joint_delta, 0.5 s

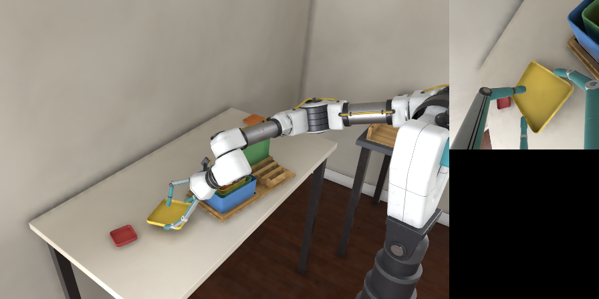R joints 74 -10 -85 76 -152 71 66, 602 340 71, 67 29 -68, -62 -28 -73, 87, tips 0 -2 198, 65 38 199, -64 36 199. Torso joints 350. Base. Camera -164 867 844, 60 -60 -53, -71 -71 1

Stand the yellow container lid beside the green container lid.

R506500505505506508497485t500500500i481497502m519497501 B500500500
